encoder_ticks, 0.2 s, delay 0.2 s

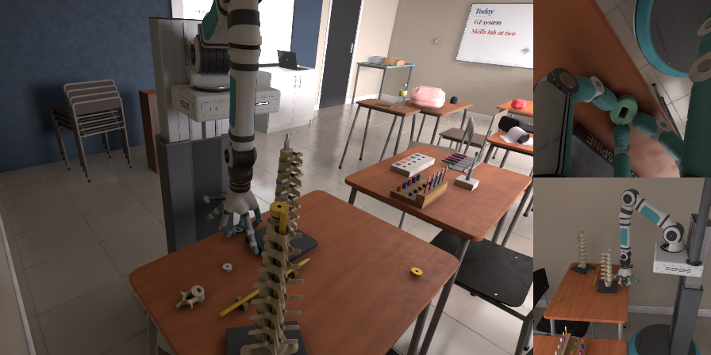R joints 14 52 131 1 -3 -114, 371 -76 0, 0 0 -100, -17 99 0, 25, tips 0 -23 133, 108 -35 133, 11 16 133, -12 16 133, -109 -35 133. Torso joints 764. Base. Camera 1040 -484 574, -72 54 -44, 58 81 5
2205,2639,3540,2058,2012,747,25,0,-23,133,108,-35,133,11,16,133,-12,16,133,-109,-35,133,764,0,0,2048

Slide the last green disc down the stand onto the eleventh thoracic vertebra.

2204,2640,3539,2063,2011,743,9,0,-20,131,104,-34,137,10,13,131,-10,14,131,-104,-34,137,764,0,0,2048
